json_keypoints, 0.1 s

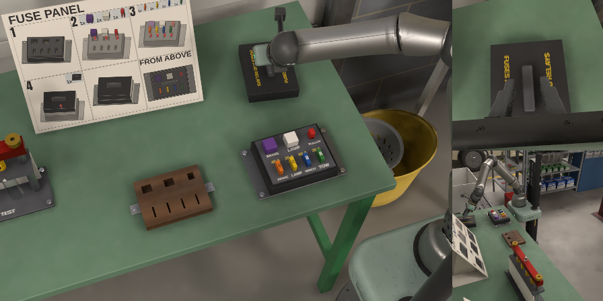R 614 235 897, 56 -9 -82, -16 -99 0, 34. Camera -322 696 2161, 48 -18 -86, -32 -95 2
{"arm": {"points": [546.9, 245.7, 995.3, 618.7, 261.3, 896.6, 610.0, 208.3, 896.6]}}

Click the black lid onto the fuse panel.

{"arm": {"points": [549.8, 245.6, 979.3, 621.6, 260.6, 880.6, 612.6, 207.7, 880.6]}}
